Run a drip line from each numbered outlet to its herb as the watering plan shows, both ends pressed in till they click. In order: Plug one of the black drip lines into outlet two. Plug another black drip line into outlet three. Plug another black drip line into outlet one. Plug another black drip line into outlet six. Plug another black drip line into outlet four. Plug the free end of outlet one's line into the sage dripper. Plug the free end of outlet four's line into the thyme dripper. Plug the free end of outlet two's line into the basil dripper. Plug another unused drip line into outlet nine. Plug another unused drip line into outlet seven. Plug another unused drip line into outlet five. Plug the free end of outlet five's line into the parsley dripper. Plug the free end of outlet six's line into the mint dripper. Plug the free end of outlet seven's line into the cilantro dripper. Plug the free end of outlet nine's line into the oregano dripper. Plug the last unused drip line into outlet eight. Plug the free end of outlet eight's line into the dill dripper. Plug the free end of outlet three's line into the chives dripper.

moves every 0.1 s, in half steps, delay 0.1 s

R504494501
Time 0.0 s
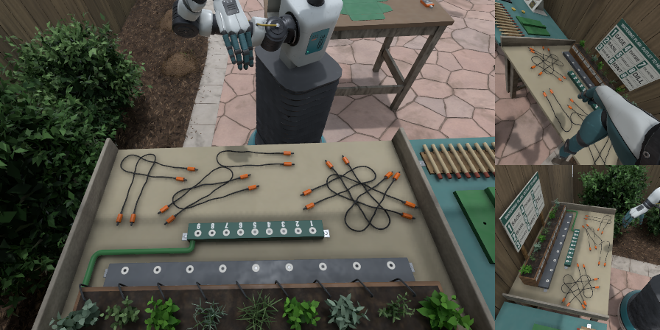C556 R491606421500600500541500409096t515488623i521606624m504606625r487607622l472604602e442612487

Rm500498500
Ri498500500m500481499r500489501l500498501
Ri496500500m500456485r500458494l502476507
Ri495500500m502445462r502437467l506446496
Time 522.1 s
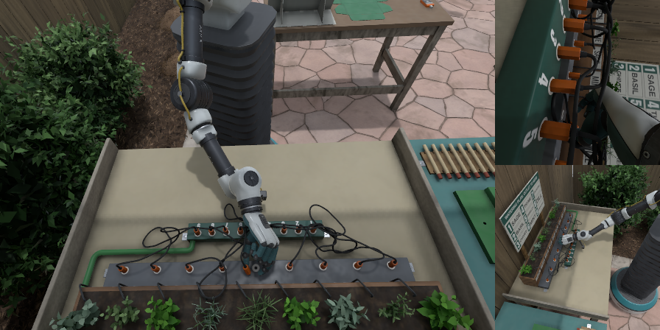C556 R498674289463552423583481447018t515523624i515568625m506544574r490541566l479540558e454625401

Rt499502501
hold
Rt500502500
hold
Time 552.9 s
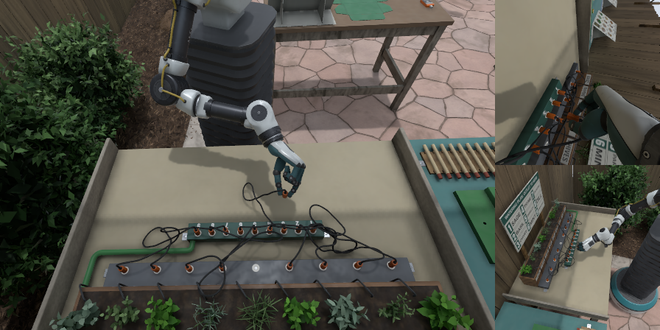C556 R520655332479557421597500475003t517534624i516559625m507544564r490542557l479541552e435627411

R477466426496512499500
R478474422496512499500t499506498m499500501
R476478421494514499500
R476484421494514499500t499507498i501493498
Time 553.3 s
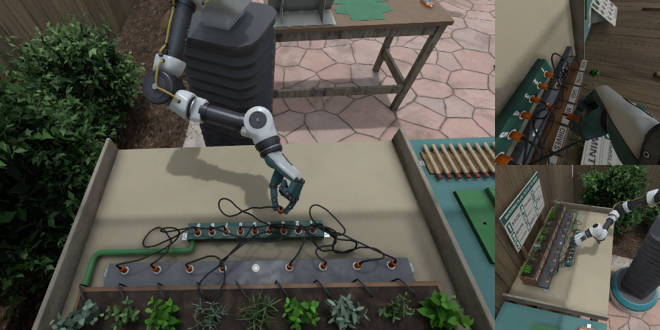C556 R515649317474556421594499467003t517534624i516559625m507544564r490542557l479541552e436619401

R472490422494516499500t499509498i501491498
R469498426495518497500t499507498i501493498m500500499
R463516435493522496500t499509497i501491497
R462536447493522496500t500510497i502489496m500501499r500501499l500501499
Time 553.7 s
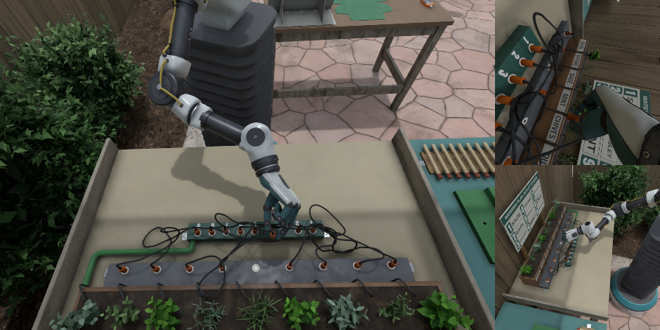C556 R509647301466554423590496457003t516534624i516559626m506544565r490542557l479541552e442618398

R466556460493520496500t500512496i502488496m500501499
R470568475495516497500t500513496i502487496
R480570490494510499500t500515495i502486495
R488564499t500513496i502488496
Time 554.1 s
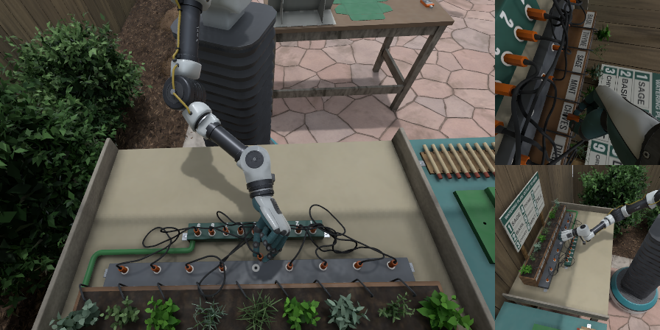C556 R502657291456552427583492445003t516534624i516559625m506545563r490543556l478542551e451623400

R493554503498502500500t500508498i501492498m500500499r500500499
R495540503t500506498i501494498m500499500
R497528503r500500501l500500501
R499514504t500507498i501492497m500500502
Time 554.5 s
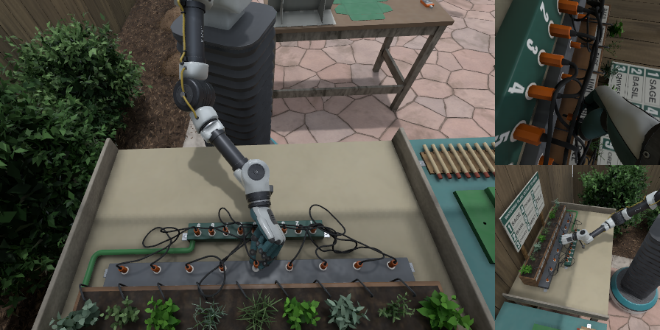C556 R500669291455551427581490443003t515534624i516559626m506545563r490543556l478542551e456626402

Rr500499501l501499501
hold
R500496502
hold
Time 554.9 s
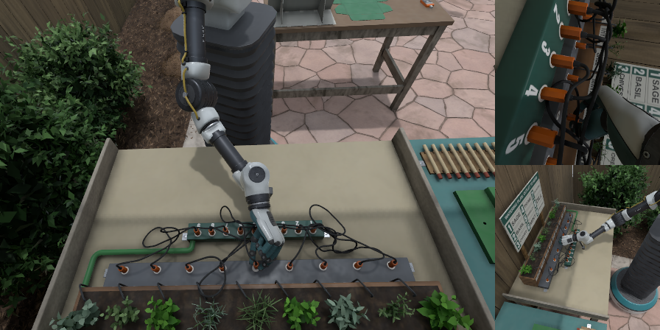C556 R500672291455551427581490443003t515534624i516559625m506545564r490542557l479541552e458627402

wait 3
R499494504
R499492504
hold
hold
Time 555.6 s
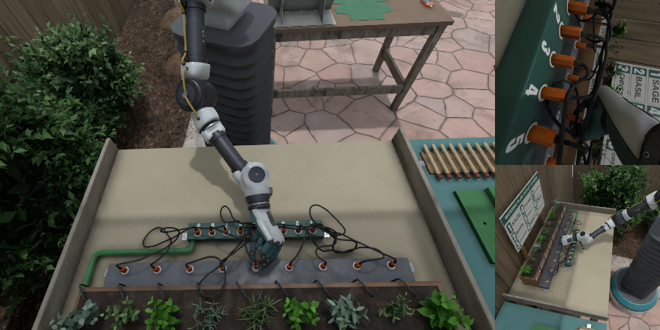C556 R500672291455551427581490443003t515534624i516559625m506545564r490542557l479541552e457626402

hold
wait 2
R499500504497500503500
R499504504496500507500
R501506504496500507500
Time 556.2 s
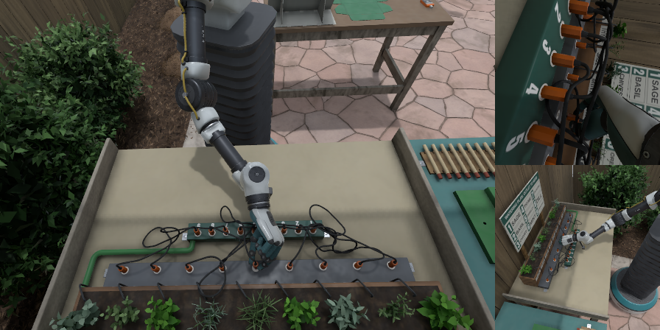C556 R499672291454549426582491443003t515534624i516559625m506545564r490542557l479541552e457627402

R501504504
R499502504
R500500502
R500500502
